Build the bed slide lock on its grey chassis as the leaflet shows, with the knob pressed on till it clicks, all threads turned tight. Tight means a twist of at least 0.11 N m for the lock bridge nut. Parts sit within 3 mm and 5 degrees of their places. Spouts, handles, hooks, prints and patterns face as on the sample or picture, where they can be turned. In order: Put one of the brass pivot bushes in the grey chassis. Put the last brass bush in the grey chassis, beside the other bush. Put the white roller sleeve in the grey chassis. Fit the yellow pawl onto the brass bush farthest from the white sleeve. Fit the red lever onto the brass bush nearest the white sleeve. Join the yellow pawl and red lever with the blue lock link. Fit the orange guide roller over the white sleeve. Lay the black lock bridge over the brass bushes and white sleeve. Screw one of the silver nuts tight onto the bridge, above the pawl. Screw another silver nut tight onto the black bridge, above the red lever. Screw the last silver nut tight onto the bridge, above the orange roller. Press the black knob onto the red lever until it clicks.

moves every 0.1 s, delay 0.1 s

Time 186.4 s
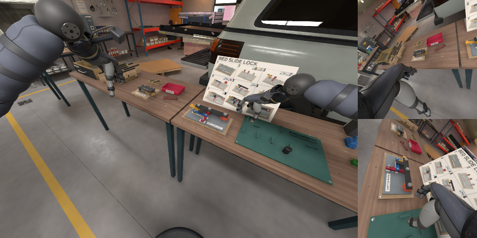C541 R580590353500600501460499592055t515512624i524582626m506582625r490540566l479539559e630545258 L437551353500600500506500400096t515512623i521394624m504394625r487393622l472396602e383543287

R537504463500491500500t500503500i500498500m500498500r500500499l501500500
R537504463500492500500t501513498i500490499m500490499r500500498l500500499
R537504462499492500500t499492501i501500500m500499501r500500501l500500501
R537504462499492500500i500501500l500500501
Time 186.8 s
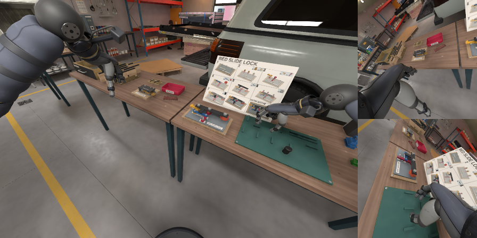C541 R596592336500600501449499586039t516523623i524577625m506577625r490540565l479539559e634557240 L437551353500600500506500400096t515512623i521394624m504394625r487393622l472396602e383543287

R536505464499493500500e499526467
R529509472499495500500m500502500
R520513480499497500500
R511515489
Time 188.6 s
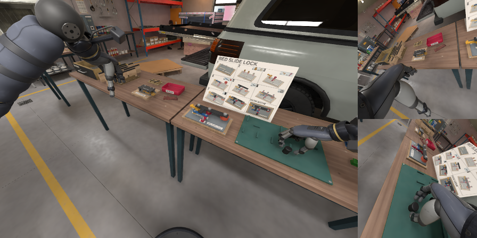C541 R612605321499600499441500581032t515523625i523570625m506571625r490540566l479539560e633567225 L437551353500600500506500400096t515512623i521394624m504394625r487393622l472396602e383543287

R500501500t500504500i500495500m500495500
Rt500505500i500495500m500495500
Rt500505500i500495500m500495500
Rt500505500i500495500m500495500
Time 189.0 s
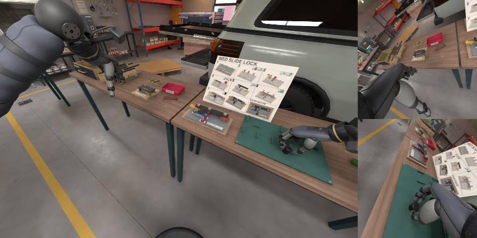C541 R612605321499600499441500581023t515527625i523565625m506566625r490540566l479539560e633567225 L437551353500600500506500400096t515512623i521394624m504394625r487393622l472396602e383543287

Rt500505500i500495500m500495500
Rt500502500i500499500m500499500
Rt500509497i500497499m500497498r500500499l500500499
Rt501515495i499495498m500494497r500500497l501500497
R500500500t501518494i499492497m500492496
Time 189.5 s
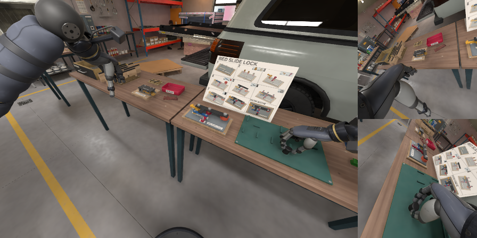C541 R612605321499600499441500581018t515529625i524563626m506564626r490540566l478539559e633567225 L437551353500600500506500400096t515512623i521394624m504394625r487393622l472396602e383543287

R500498500r500500497
R500494500t501517495i498491497m500491496r500500497l501500497
R500488500
R499481500r500500497
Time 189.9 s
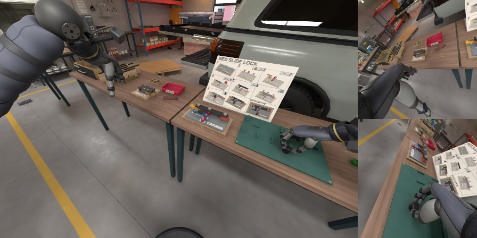C541 R612603321499600499441500581017t516530624i524562625m507563625r490540562l479539556e633566226 L437551353500600500506500400096t515512623i521394624m504394625r487393622l472396602e383543287

R497473502500499500500m499491497r500500497l500500498e501498506
R491469505e501496513
R477474513500498500500
R464483520r500501498l500501498
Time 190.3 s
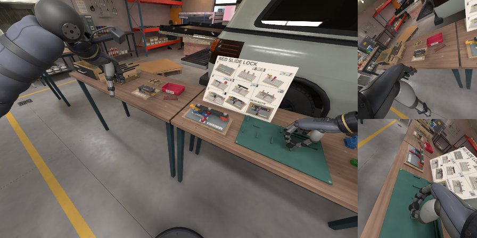C541 R610594322499600500440500580017t516530624i523562625m506563625r490540559l479539553e633566229 L437551353500600500506500400096t515512623i521394624m504394625r487393622l472396602e383544287

R456491524500498500500
R454495526500497500500
R454498525500497500500
R454498525501497500500r499501499l500501499
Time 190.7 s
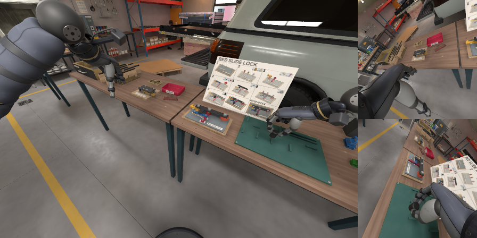C541 R593589332500600499437500578017t516530624i523562625m506563625r490541557l479540552e634556241 L437552353500600500506500400096t515512623i521394624m504394625r487393622l472396602e383544286

R455497525501497500500
R455497526500497501500
R454498526500497501500r500502499l500501500
R454498526501497500500
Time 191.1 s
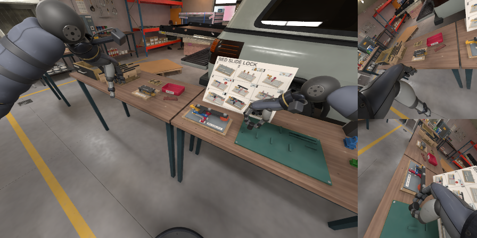C541 R570588344500600499434500575017t516530624i523562625m506563625r490542556l478541551e628543262 L437552353500600500506500400096t515512623i521394624m504394625r487393622l472396602e383544287

R455497525501497500500e477478539
R455497525
R455496525501498500500
R454498525501497500500
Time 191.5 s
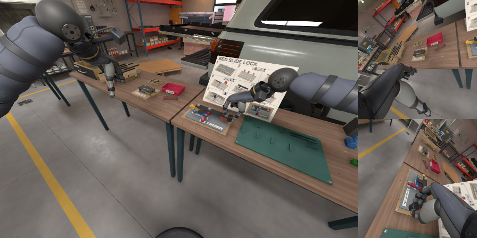C541 R551586355500600499431500572017t516530624i523562625m506563625r490543556l478542551e617534280 L437551353500600500506500400096t515512623i521394624m504394625r487393622l472396602e383543287

R455499525500497500500
R458501524500498501500e466490532
R467508518501499501500e473495524
R479515511
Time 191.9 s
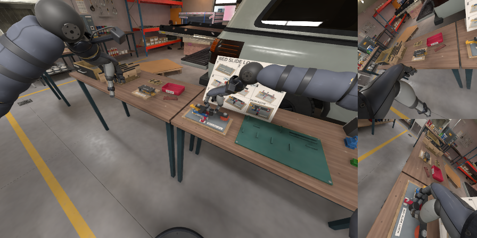C541 R532587366500600499428500569017t516530624i523562625m506563625r490543556l478542551e603531293 L437551353500600500506500400096t515512623i521394624m504394625r487393622l472396602e383543286

R491517505
R499513502
R501508500
hold
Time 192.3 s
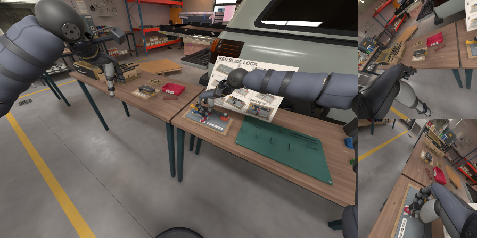C541 R528593368500600500428500569017t516530624i523562625m506563625r490543556l478542551e601533296 L437551353500600500506500400096t515512623i521394624m504394625r487393622l472396602e383543287

hold
hold
hold
R500501499501499500500
R500503498502499500500
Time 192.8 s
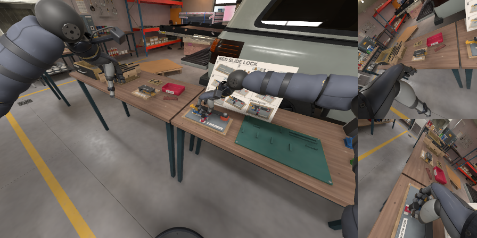C541 R528593368499600500428499569017t516530624i523562625m506563625r490543556l478542551e602533296 L437551353500600500506500400096t515512623i521394624m504394625r487393622l472396602e383543287

R500504498502500500500
R500504500
R500505500
R500506500
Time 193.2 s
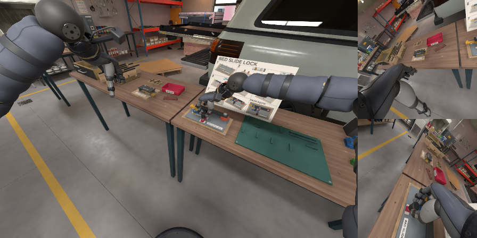C541 R528595368499600502428498569017t516530624i523562625m506563625r490543556l478542551e602534295 L437551353500600500506500400096t515512623i521394624m504394625r487393622l472396602e383544287

hold
hold
hold
R500503500t501526490i498487496m500487494r500500501
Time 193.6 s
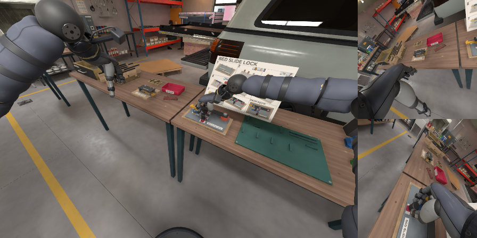C541 R528597368499600502428498569017t516530624i523562625m506563625r490543556l478542551e602534296 L437551353500600500506500400096t515512623i521394624m504394625r487393622l472396602e383543287

R500506500t503536483i498482493m499482491
R500507499t503537483i498481493m499481491
R500506499i497481492m499480490r500500499
R500507499t504536483
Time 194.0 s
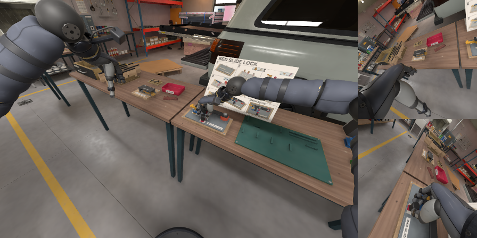C541 R528599368499600502428498569014t514532624i525560625m504562625r490543557l478542551e602535296 L437551353500600500506500400096t515512623i521394624m504394625r487393622l472396602e383543287

R501510499t505536483
R502513499
R503516499
R503519498
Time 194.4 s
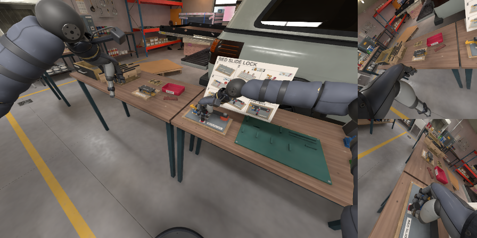C541 R528600368499600504428496569013t514532624i524560625m502562625r490543556l478542551e603536297 L437551353500600500506500400096t515512623i521394624m504394625r487393622l472396602e383544287

R503522498t506537482i497483493m503482491e500504501
R503523498e498502502
Re499505502
hold
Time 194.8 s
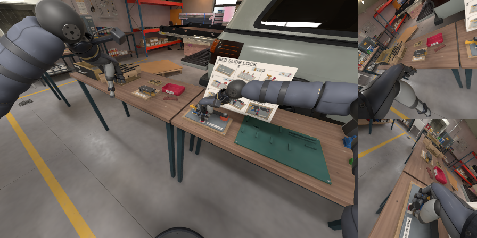C541 R528600369498600505428495569014t514533624i525560625m504563625r490543556l478542551e603535297 L437551353500600500506500400096t515512623i521394624m504394625r487393622l472396602e383544288

hold
R501515499
R501508500
R500503500
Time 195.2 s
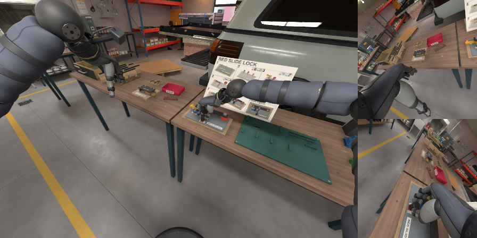C541 R528599368499600504428497569014t515533624i525560625m505563625r490543556l478542551e603535296 L437551353500600500506500400096t515512623i521394624m504394625r487393622l472396602e383544287

R500499499
R500496499
R500495499
R500494499
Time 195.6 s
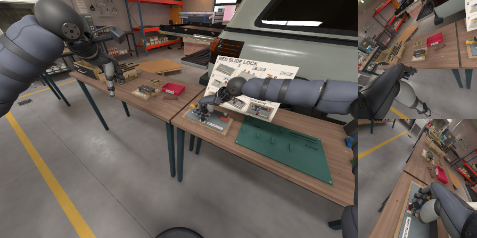C541 R529598367500600502428498569014t515533624i525560625m505563625r490543556l478542551e603535295 L437551353500600500506500400096t515512623i521394624m504394625r487393622l472396602e383543286

R499494499
R499495499
hold
hold
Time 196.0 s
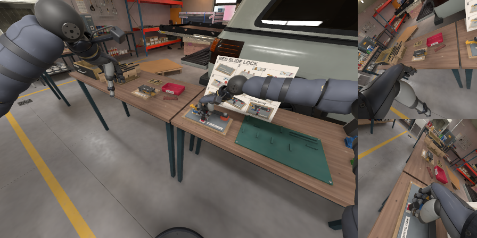C541 R529597367499600502428498569014t514533624i525560625m505564626r490543556l478542551e603535295 L437551353500600500506500400096t515512623i521394624m504394625r487393622l472396602e383543286

R498499499t503519493i497491497m500489495
R498501499t501500500i500499500m500499500
R499503500t500499500i500501500m500501500
R499503500t500498500i500503500m500503500
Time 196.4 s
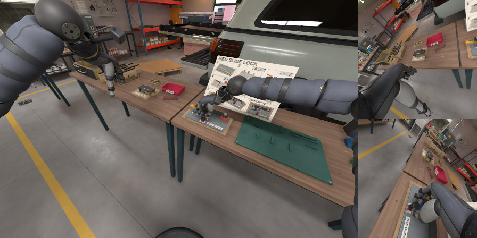C541 R529598367499600502428498569016t514531624i525561625m505564626r490543556l478542551e603535295 L437551353500600500506500400096t515512623i521394624m504394625r487393622l472396602e383543287

R500502500t500498500m500503500
Ri500502500
Rt500499500
Rm500499500
hold
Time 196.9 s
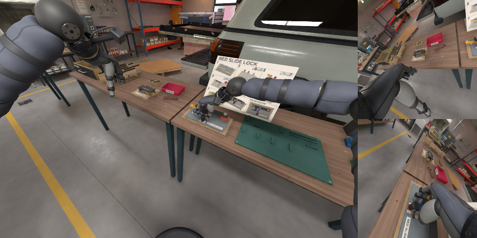C541 R529599367499600502428498569021t514529624i525564625m505567626r490543556l478542551e603535296 L437551353500600500506500400096t515512623i521394624m504394625r487393622l472396602e383543287

hold
Rt500491500i500509500m501507500r500499504l500499503
R500499500t500482500i499518500m501516499
R500498500t501481500i499518500m501517499r500498507l501498506
R500497500l500499503
R500492500i499505500r500500503l500500503e499494499
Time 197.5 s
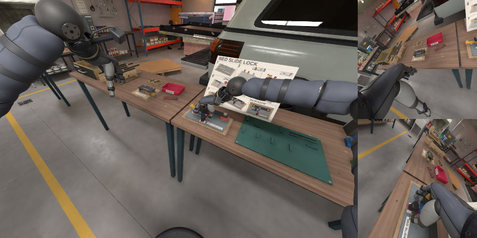C541 R529598367499600502428498569054t515513624i525581625m506582625r490541561l478540555e603535296 L437551353500600500506500400096t515512623i521394624m504394625r487393622l472396602e383543287

R500486500r500500502l500500502e499491498
R502478499r500500502
R506474497
R515473494500502500500r500500502l501500501
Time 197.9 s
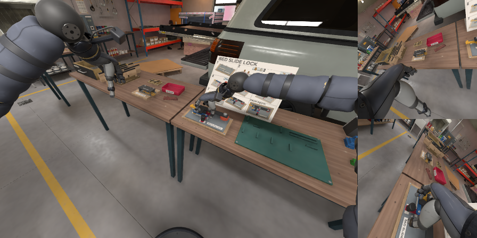C541 R529591367499600502428498569060t515509624i524584625m506584625r490541564l478540558e604532294 L437551353500600500506500400096t515512623i521394624m504394625r487393622l472396602e383543287

R524476489499505500500r500499501
R531482486499507500500
R535488484499508500500l500499501e523497473
R537492484499510500500e522498472
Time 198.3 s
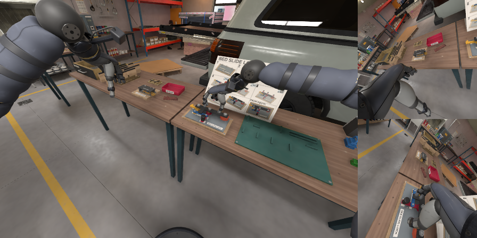C541 R540582362499600502433498574060t515509624i524584625m506584625r490540566l479540559e612530284 L437551353500600500506500400096t515512623i521394624m504394625r487393622l472396602e383544287

R536493484499511500500
R536494484499510500500
R537494484499510500500
R536494485499509500500
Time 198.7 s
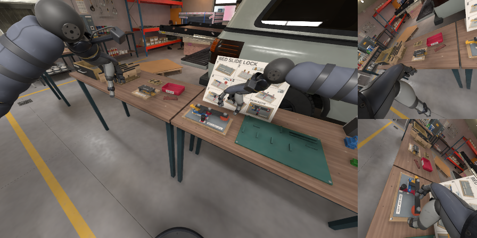C541 R556579355499600501446499584060t515509624i524584625m506584625r490540566l478539559e622533271 L437551353500600500506500400096t515512623i521394624m504394625r487393622l472396602e383543287

R534494485499508499500
R528495488499506499500
R521496491499504500500
R511499495
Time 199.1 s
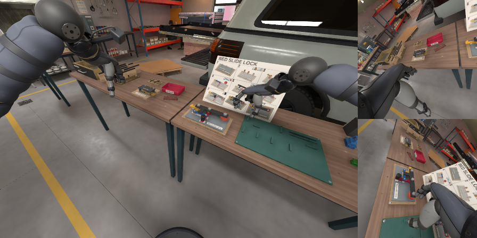C541 R569577350499600500455500589060t515509624i524584625m506584625r490540566l478539559e627538263 L437551353500600500506500400096t515512623i521394624m504394625r487393622l472396602e383543287

hold
hold
hold
hold
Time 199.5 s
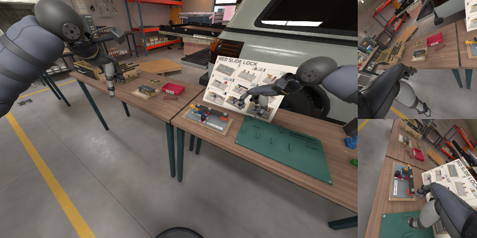C541 R571577349499600500456500590060t515509624i524584625m506584625r490540566l478539559e627538262 L437551353500600500506500400096t515512623i521394624m504394625r487393622l472396602e383543287

hold
hold
hold
hold
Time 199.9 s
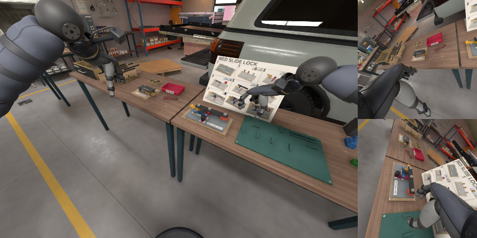C541 R571577349499600500456500590060t515509624i524584625m506584625r490540566l478539559e627538262 L437551353500600500506500400096t515512623i521394624m504394625r487393622l472396602e383543287

hold
hold
hold
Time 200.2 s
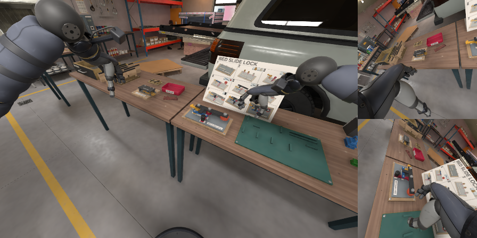C541 R571577349499600500456500590060t515509624i524584625m506584625r490540566l478539559e627538262 L437551353500600500506500400096t515512623i521394624m504394625r487393622l472396602e383543287

hold
hold
R500499500
done
